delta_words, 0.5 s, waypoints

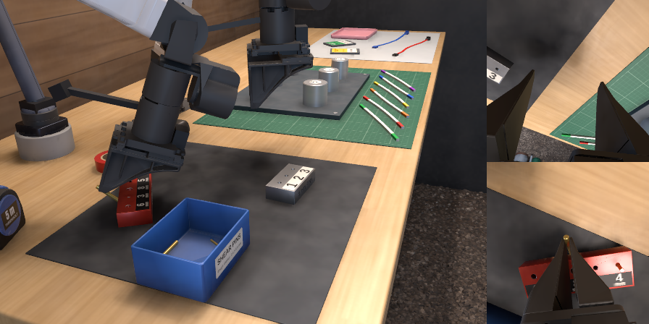R -210 303 613, -36 93 -6, -18 0 98, 6. L 10 230 792, 2 100 -1, -1 1 100, 75. Camera 1190, -1 41 91, 100 3 0

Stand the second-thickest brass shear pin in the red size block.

R right 14 up 9 away 3 tipright 2 close 2 L near 1 tipaway 0
